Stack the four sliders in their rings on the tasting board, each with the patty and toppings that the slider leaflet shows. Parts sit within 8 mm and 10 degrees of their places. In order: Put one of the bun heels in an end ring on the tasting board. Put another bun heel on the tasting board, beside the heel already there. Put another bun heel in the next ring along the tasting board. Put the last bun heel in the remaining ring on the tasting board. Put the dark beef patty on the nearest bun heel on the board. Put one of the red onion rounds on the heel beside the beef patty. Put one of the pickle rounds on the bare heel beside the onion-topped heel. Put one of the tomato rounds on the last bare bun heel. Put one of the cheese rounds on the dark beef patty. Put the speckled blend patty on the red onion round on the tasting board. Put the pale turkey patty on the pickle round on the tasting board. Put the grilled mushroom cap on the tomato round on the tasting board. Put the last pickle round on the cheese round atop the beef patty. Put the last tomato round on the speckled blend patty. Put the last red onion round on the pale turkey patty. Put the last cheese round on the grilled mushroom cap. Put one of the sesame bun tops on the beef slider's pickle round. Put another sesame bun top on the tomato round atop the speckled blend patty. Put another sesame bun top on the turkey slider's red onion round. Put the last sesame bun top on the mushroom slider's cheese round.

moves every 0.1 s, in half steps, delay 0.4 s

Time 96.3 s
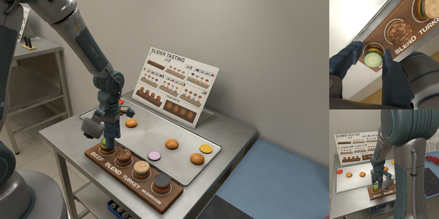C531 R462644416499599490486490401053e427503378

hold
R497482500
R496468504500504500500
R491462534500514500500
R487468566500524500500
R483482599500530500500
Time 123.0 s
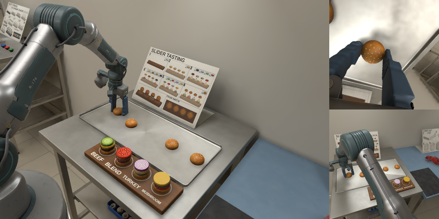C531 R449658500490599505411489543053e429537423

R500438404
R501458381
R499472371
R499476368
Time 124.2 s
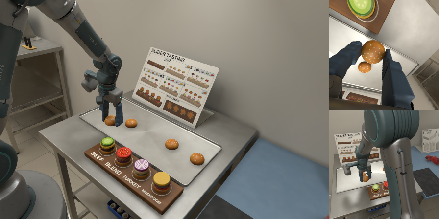C531 R451637444490599506411489543053e423503380

R500506483
R499500493
hold
hold
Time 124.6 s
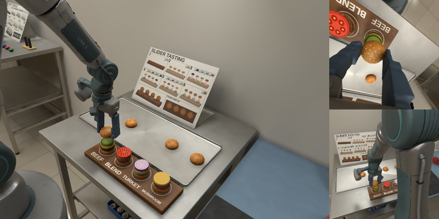C531 R451636426490599505411489543053e422500372

R496510499
R496522499
R496524499
R497516500500500500510
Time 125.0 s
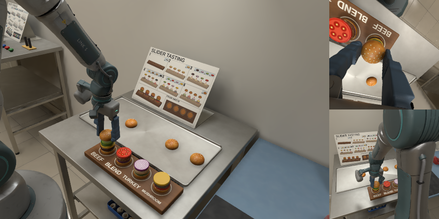C531 R452637425491599505411490543053e422500372

R494506500
R494500500
hold
hold
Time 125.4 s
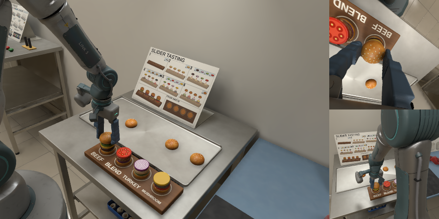C531 R451641425490599504411490543053e424501376

hold
hold
hold
R499480499
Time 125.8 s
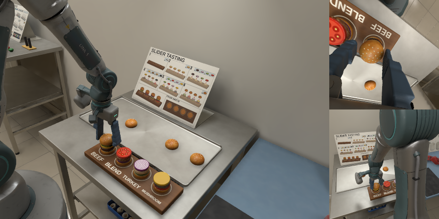C531 R451642425490599504411489543063e424501376

R499460501
R503436511
R510428530
R522452568
R533488602
R540520620
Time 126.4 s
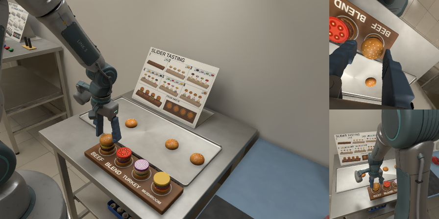C531 R451635427491599505411489543063e420499371

R542532622
R540540618
R538546612
R532554595
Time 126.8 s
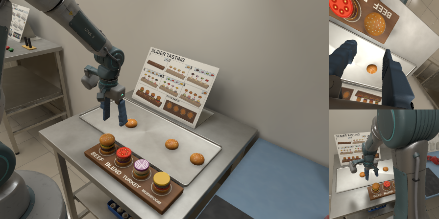C531 R457630446490599504411490544063e425504382

R524558572
R514548542
R504534518
R500516503
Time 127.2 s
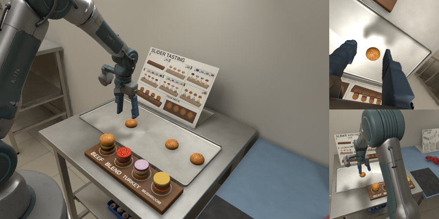C531 R466642472490599503411489543063e434518401

hold
R499498499501500499500
hold
R499500499
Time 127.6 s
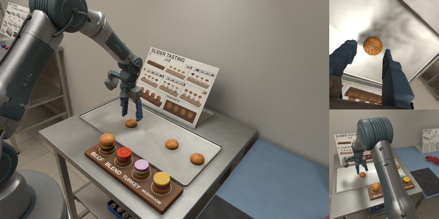C531 R467648476490599504411489543063e437524408

R499508499
R497520497
R496532499
R496538499
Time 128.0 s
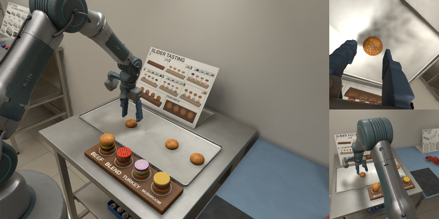C531 R467649476490599504410489543063e437524408

R497530497
R497516497501500499485
R499506496
R501500496
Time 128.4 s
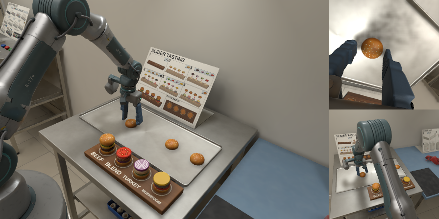C531 R467655476490599504410489543063e438527410

hold
hold
hold
R499496499500500500493
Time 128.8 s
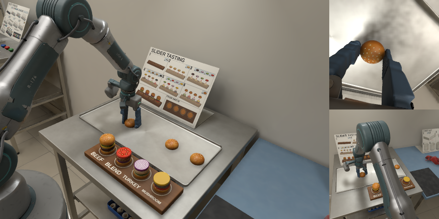C531 R467658475491599505410490543054e439528411

R499496499500500500504
hold
hold
R497482497
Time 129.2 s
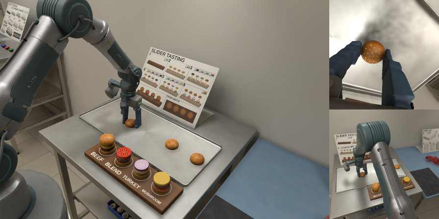C531 R467658475491599505410490543053e439528411

R497462494
R497430483
R499408465
R499408431
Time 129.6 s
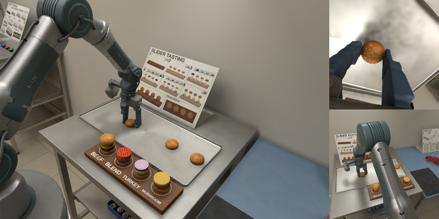C531 R467656475491599505410490543053e439528411

R498426401
R498446381
R498460373
R498468370
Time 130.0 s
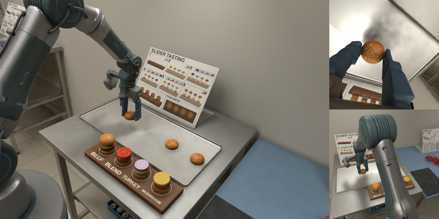C531 R468639465491599505410490543053e435517400

R498472370
R498478370
R496488374
R496512394
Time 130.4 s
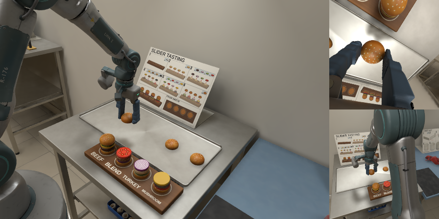C531 R468631442491599506410489543053e429505381

R498536421
R500542455
R500532480
R497516494
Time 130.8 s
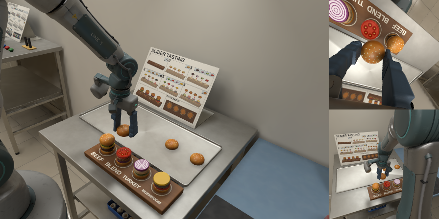C531 R468631415491599506410489543053e424499366

hold
R497498497
hold
hold
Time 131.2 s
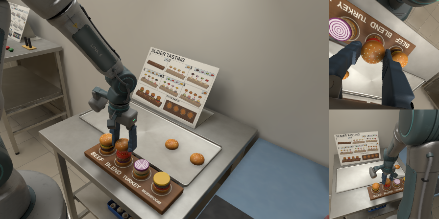C531 R469637411491599504410490543053e427500367

R499506499
R499514499
R499518499
R499518499
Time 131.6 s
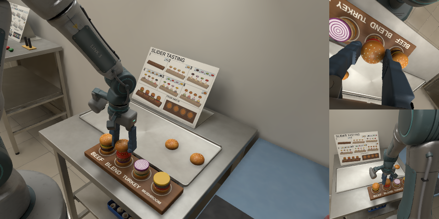C531 R469637411491600504410490543053e427500367

R497514497
R497508497501500501510
R496502499501500501509
R494498500
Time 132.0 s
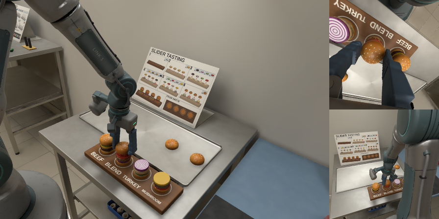C531 R469641411491599504410490543053e430501369

hold
hold
hold
hold
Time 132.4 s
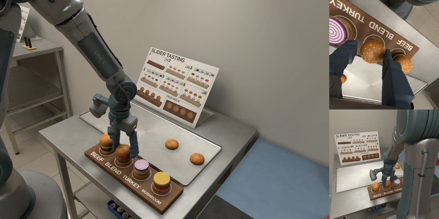C531 R468642411490599505411489543063e431502370

R499498499
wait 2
R499484499
R499468499
R504444501
R514430509
R541444527
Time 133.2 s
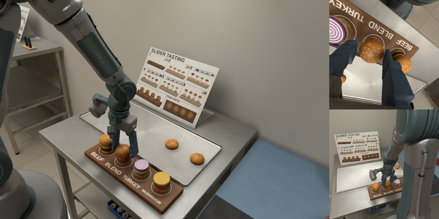C531 R468640411490599505410489543063e430501370

R568472543
R586502556
R593520560
R593530560
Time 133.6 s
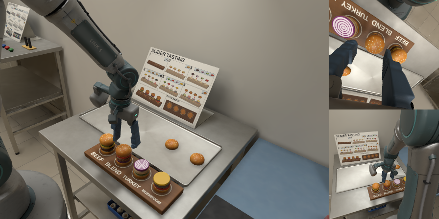C531 R474629415491599505410489543063e426499366

R593534560
R592538558
R586544556
R569548544
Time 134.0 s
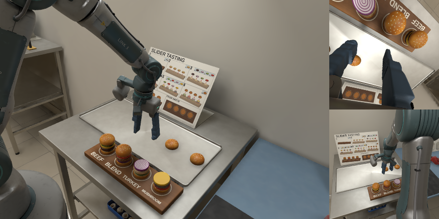C531 R494633429489599504411489543063e441508377

R549548533501500496500
R527538519
R510526507
R500512500
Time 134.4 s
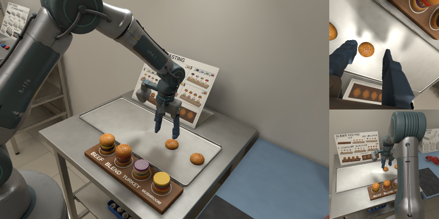C531 R509642439489599504411488543063e456521388

hold
hold
hold
R499510499
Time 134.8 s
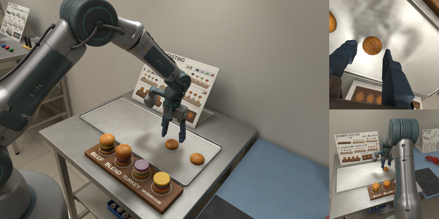C531 R513649441491599504410490543063e460526391

R499522499
R500534497
R499536496
R497528497
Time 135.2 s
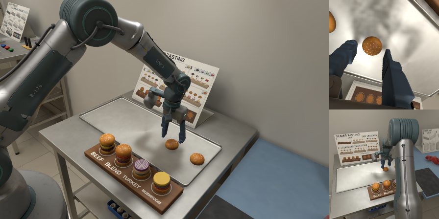C531 R513650441491599505410490543063e460526391

R499514499500500500485
R500504497
R501500496
hold
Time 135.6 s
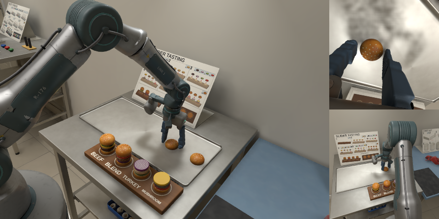C531 R513657441491599505410490543063e462530393

hold
hold
hold
R497498497500500500494
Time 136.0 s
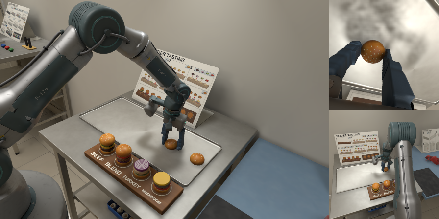C531 R514658441491599504410490543053e463531393

hold
hold
R499484499
R496466496
R486442480
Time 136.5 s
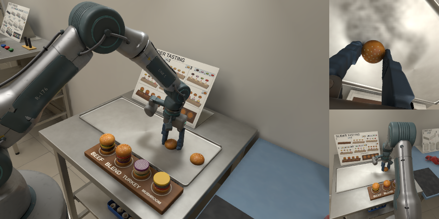C531 R514658441491599504410490543053e463531393

R472426460
R458428435
R444442415
R435456404
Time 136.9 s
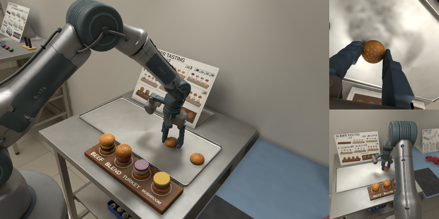C531 R512650438491599505410490543053e460527391

R433464401
R434468399499500501500
R437472402
R442484413
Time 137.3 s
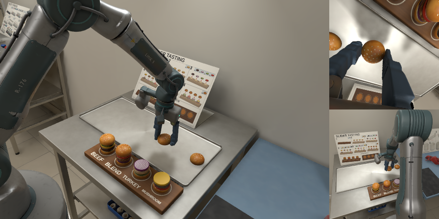C531 R503639423491599505410490543053e449512378

R452498429
R469510455
R485516476
hold
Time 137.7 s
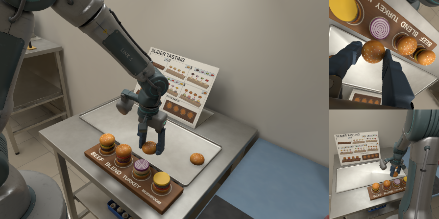C531 R489634401491599505410490543053e437503365

hold
hold
R497506497
R499514499
